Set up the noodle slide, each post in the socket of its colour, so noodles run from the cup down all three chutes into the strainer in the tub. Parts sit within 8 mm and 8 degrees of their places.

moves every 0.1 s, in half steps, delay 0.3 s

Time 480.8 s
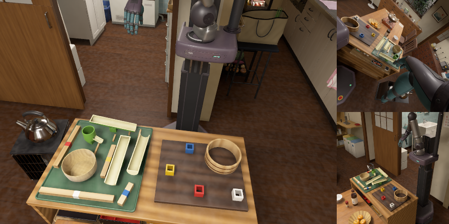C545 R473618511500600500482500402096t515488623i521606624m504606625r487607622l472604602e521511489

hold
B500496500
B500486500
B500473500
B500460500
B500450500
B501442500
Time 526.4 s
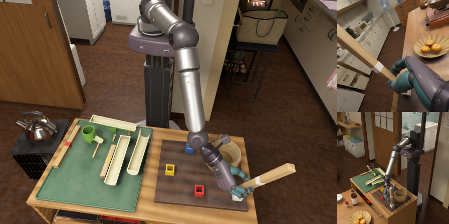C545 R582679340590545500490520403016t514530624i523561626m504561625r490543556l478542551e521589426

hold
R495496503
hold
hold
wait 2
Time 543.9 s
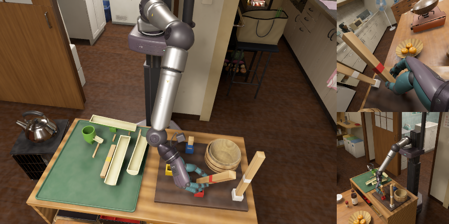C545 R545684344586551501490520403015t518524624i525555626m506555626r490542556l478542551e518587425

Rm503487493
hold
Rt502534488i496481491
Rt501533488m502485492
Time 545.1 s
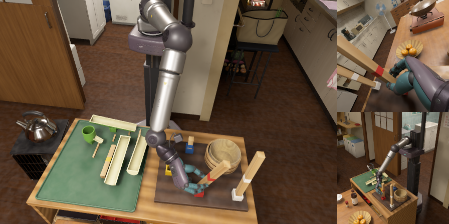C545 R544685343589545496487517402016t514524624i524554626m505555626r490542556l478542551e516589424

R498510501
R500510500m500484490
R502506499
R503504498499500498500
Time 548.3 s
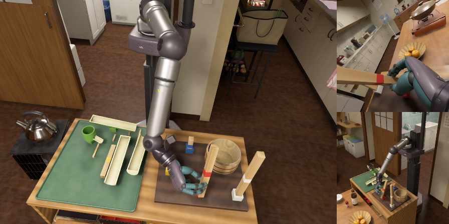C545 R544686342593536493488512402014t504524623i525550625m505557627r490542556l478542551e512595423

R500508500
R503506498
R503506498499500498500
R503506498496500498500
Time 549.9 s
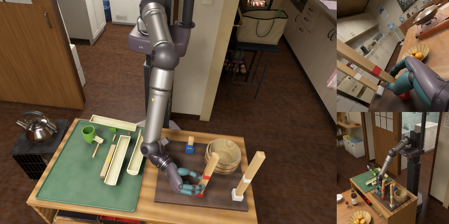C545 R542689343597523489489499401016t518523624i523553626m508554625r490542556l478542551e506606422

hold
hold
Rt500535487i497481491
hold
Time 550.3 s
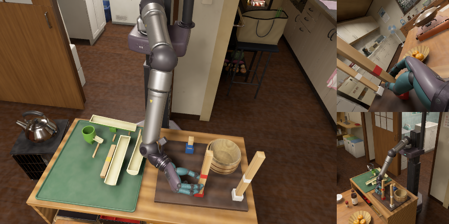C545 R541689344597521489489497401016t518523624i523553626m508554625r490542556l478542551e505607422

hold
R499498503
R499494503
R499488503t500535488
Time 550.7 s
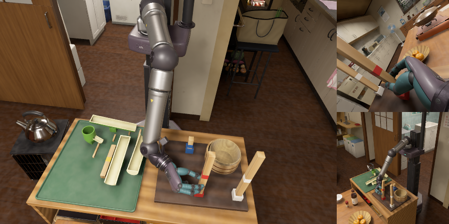C545 R542689344597522489489497401016t517523624i521554626m508554625r490542556l478542551e506607422

R499484503
R500484500507500503500
R502488499517498508500
R504492495526498514500t500535487
R507498496531496516500
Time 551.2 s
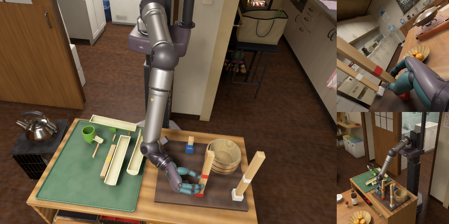C545 R542688344597522489489498401016t516523624i520553626m508554625r490542556l478542551e506605422

R507496493531496516500
R506498494531496516500
R502500496525498513500
R502506499
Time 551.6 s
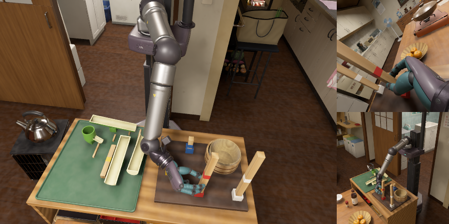C545 R543687343596529493490509401016t514523624i520553625m508554626r490542556l478542551e508599422

R498510501
R499512503
R500508500
R502508499
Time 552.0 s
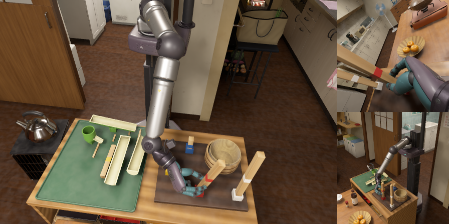C545 R544687342593536499490523403016t514523624i520553625m508555626r490542556l478542551e511595422

R504502495
R502500496496500498500
R502500499492500495500
R498502504486500490500
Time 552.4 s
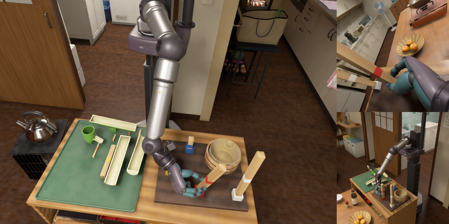C545 R544689342593537500490524403016t514523624i520553625m508554626r490542556l478542551e511597422

R494502509480500484500
R489504512479500482500
R489504512479500482500t499535487i499482491m497485491
R489506512480500484500
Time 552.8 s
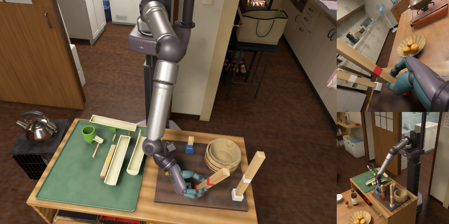C545 R544690341594535499491521403016t515523624i520553625m508554625r490542556l478542551e510599422

R490504514480500484500
R490506511484500486500t498536487i498486493
R490508511489500490500i498487494
R494510509491500494500i497488495m496485491
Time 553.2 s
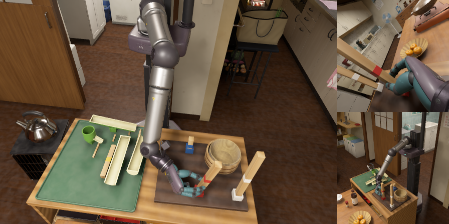C545 R543690343597525496493511401016t516522624i522552625m509553625r490542556l478542551e506605422

R494512506i496491496
R495512503
R495512503t501536487i497488495m499487493
R496512505i497486494
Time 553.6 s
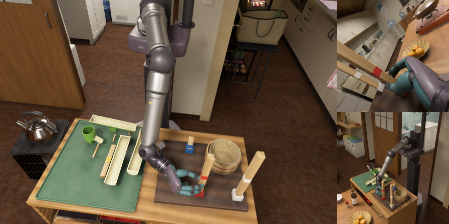C545 R542692345598519494493505400016t515522624i526552625m508553625r490542556l478542551e503610422

R498514504
R499512503500500500500t503535488i496488495m503488494
R499514503
R498512504
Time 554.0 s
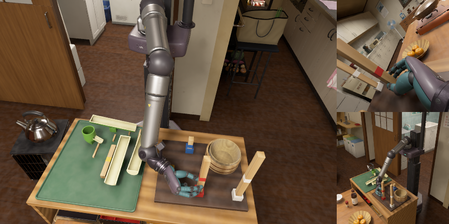C545 R541694345598518494493503400016t512523624i525553625m503554625r490542556l478542551e502613423

Rt502534488i495486494m498484491
hold
Rm496483490
hold
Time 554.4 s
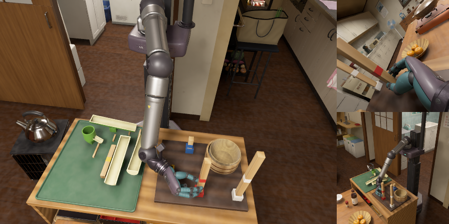C545 R541696345598518494493504400016t514524624i526554626m508555626r490542556l478542551e502615423

hold
R498498501500500500500
hold
hold
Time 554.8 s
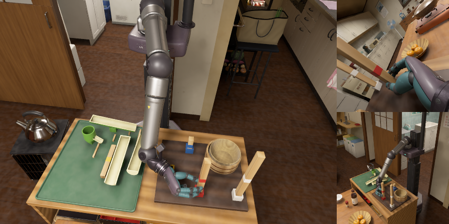C545 R541696345598518494493504400016t515523624i527554626m508555626r490542556l478542551e501616423

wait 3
R499498503t502534487i494485493m497484491
hold
Rt501524493i495489496m497488494
R497502502t500507499i499497499m499497499
R498504504t500499500i500501500m500501500
R498506504t500497500i501503500m501503500
Rt499496499i501506499m500506499r500500501
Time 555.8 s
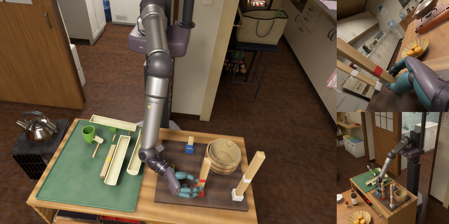C545 R541696345598518494493504400016t515523624i526554626m507555626r490542556l478542551e502615423

Rt500486499i500524499m501523499r500498503l500500503
Rt500482499i499524499m499527499r500498506l500499504
Rt500490500i500521500m499521500r500499504l501498506
Rt500499500i497510500r500500503l501499503
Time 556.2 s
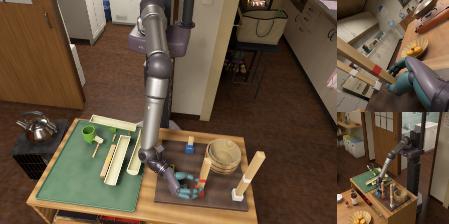C545 R541697345598518494493504400025t515519624i527559625m508560625r490542556l478542551e501616423

Rm499502500r500500502
Rt500503500r500500502l500500502
Rr500500502
R497498502r500500502
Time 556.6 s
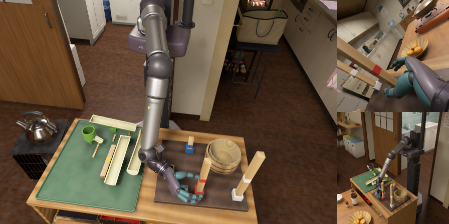C545 R541697345598518494493504400062t515507624i525583625m507584625r490541561l478540557e501616423

Rr500500502
R492496503r500500502l501499501
R479486504
R458472505500500504500
R432454508500502514500
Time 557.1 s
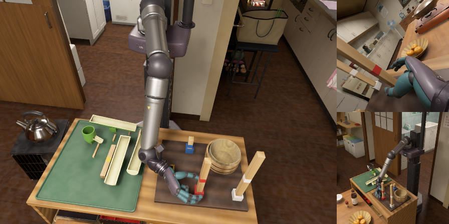C545 R541697345598518494493504400060t515509624i524584625m506584625r490541564l478540558e501616423

R412440511500506526500
R404432516504518543500
R405432525507530555500e544340502
R414436533512544559500e570336520
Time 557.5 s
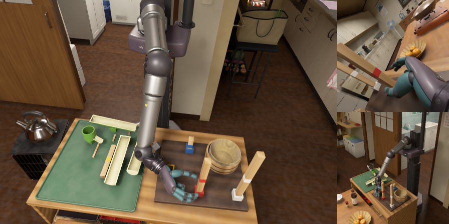C545 R536694345598520493493504400060t515509624i524584625m506584625r490541566l479539559e500611422

R422442541514554560500e585348536
R429450545521562555500e593366549
R431456549526564552500e601384561
R432462550532564551500e604406569
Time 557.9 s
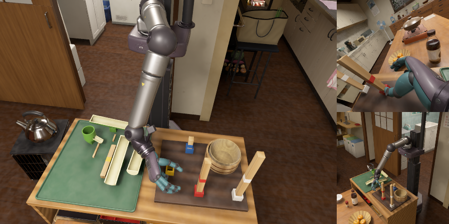C545 R520684348587546481477503403060t515509624i524584625m506584625r490541566l479539559e505586422

R432466550537564547500e604428574
R433470548542564544500
R432476546545564540500
R431486544549564535500
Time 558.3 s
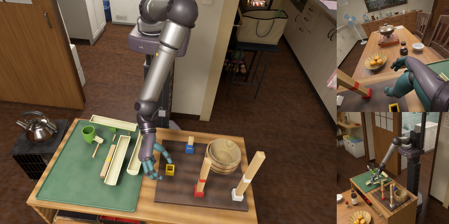C545 R507677354558573463444502417060t515509624i524584625m506584625r490541566l479539559e521566431

R433494543552564533500
R432504541556562528500
R429512538557562525500
R428522536557564518500
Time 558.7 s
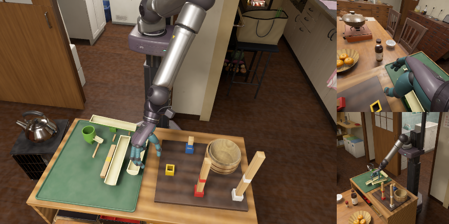C545 R494674361525591468417503444060t515509624i524584625m506584625r490541566l479539559e534558441

R422532538551566513500
R415544542540564507500
R410554545528558503500
R415562542515540502500
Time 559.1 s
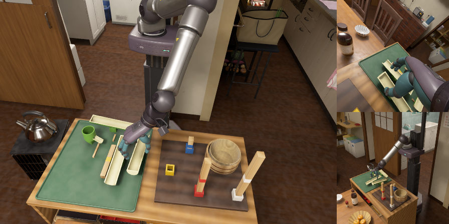C545 R481676368504600494403502478060t515509624i524584625m506584625r490541566l479539559e533563438

R427562537508524502500
R451558527
R472548516
R488532508
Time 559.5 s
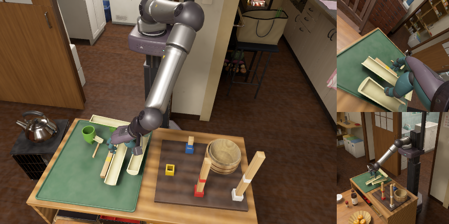C545 R467685376502599512401500512060t515509624i524584625m506584625r490541566l479539559e523574429

R495516503
hold
hold
hold
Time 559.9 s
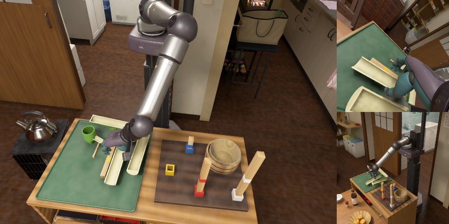C545 R461693379502599514401499516060t515509624i524584625m506584625r490541566l479539559e520581426

hold
hold
hold
R501498502
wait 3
R497500502
R497510502
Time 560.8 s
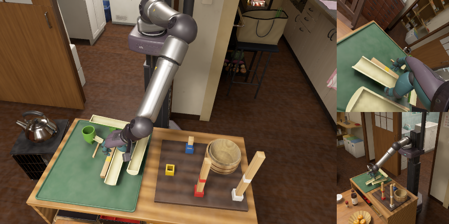C545 R461694379502599514401499516060t515509624i524584625m506584625r490541566l479539559e520581426

R494522502499498498500
R496532500
R497534502
R497530502
R498524504
